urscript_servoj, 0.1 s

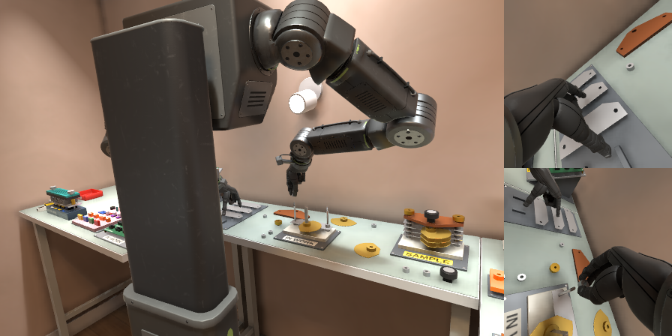R joints 45 40 -86 115 20 -56 50, 410 -44 131, 0 0 -100, 80 60 0, 6, tips 12 29 104, 20 48 105, 5 49 105, -9 35 47, -18 35 42. L joints 17 52 -59 99 12 -38 59, 437 224 37, -1 -8 -100, -99 14 0, 60, tips 12 9 104, 13 -89 104, 5 -37 66, -9 -34 56, -18 -32 50. Torso joints 882. Base. Camera -497 -403 425, 85 48 -20, 47 -88 -8
servoj([0.7850, 0.7034, -1.4925, 2.0145, 0.3555, -0.9705, 0.8765]) # right
rq_move(235) # right
set_thumb([0.012, 0.029, 0.104]) # right
set_index([0.020, 0.048, 0.105]) # right
set_middle([0.005, 0.049, 0.105]) # right
set_ring([-0.009, 0.035, 0.047]) # right
set_little([-0.018, 0.035, 0.042]) # right
servoj([0.2981, 0.8989, -1.0360, 1.7344, 0.2169, -0.6638, 1.0227]) # left
rq_move(66) # left
set_thumb([0.012, 0.009, 0.104]) # left
set_index([0.013, -0.089, 0.104]) # left
set_middle([0.005, -0.037, 0.066]) # left
set_ring([-0.009, -0.034, 0.056]) # left
set_little([-0.018, -0.032, 0.050]) # left
set_torso([0.882])
set_base([0.000, 0.000, 0.0000])

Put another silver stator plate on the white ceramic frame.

servoj([0.7845, 0.7040, -1.4926, 2.0141, 0.3550, -0.9694, 0.8764]) # right
rq_move(255) # right
set_thumb([0.014, 0.041, 0.099]) # right
set_index([0.019, 0.041, 0.103]) # right
set_middle([0.005, 0.044, 0.102]) # right
rq_move(65) # left
set_thumb([0.012, 0.010, 0.104]) # left
set_index([0.012, -0.088, 0.104]) # left
set_middle([0.005, -0.036, 0.062]) # left
set_ring([-0.009, -0.034, 0.055]) # left
set_base([0.000, 0.000, -0.0001])
